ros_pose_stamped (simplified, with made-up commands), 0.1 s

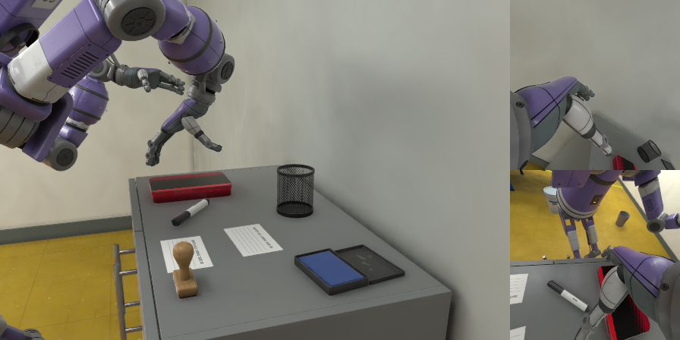R 402 -264 1008, -6 -33 -94, -57 79 -24, 96, tips 15 -37 106, 21 130 107, 4 131 108, -13 131 104. L 574 107 1133, 6 -94 -34, -100 -5 -4, 96, tips 15 12 123, 21 -106 124, 4 -106 125, -13 -107 122. Camera -100 -1081 1262, 63 73 -28, 76 -66 0
right_pose: {position: {x: 0.4017, y: -0.2637, z: 1.0084}, orientation: {x: 0.288, y: -0.942, z: 0.154, w: 0.077}}
right_gripper: {position: 0.0960}
right_thumb: {thumb_x: 0.0154, thumb_y: -0.0367, thumb_z: 0.1065}
right_index: {index_x: 0.0211, index_y: 0.1300, index_z: 0.1068}
right_middle: {middle_x: 0.0038, middle_y: 0.1306, middle_z: 0.1078}
right_ring: {ring_x: -0.0127, ring_y: 0.1307, ring_z: 0.1045}
left_pose: {position: {x: 0.5745, y: 0.1071, z: 1.1335}, orientation: {x: 0.584, y: -0.574, z: 0.427, w: 0.385}}
left_gripper: {position: 0.0960}
left_thumb: {thumb_x: 0.0150, thumb_y: 0.0120, thumb_z: 0.1231}
left_index: {index_x: 0.0211, index_y: -0.1056, index_z: 0.1242}
left_middle: {middle_x: 0.0039, middle_y: -0.1062, middle_z: 0.1253}
left_ring: {ring_x: -0.0126, ring_y: -0.1069, ring_z: 0.1215}

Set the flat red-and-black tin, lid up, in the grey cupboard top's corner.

right_pose: {position: {x: 0.4214, y: -0.2196, z: 0.9862}, orientation: {x: 0.063, y: -0.982, z: 0.048, w: 0.170}}
right_thumb: {thumb_x: 0.0154, thumb_y: -0.0368, thumb_z: 0.1064}
right_index: {index_x: 0.0211, index_y: 0.1293, index_z: 0.1074}
right_ring: {ring_x: -0.0127, ring_y: 0.1308, ring_z: 0.1046}
left_pose: {position: {x: 0.5745, y: 0.1069, z: 1.1335}, orientation: {x: 0.583, y: -0.574, z: 0.427, w: 0.385}}
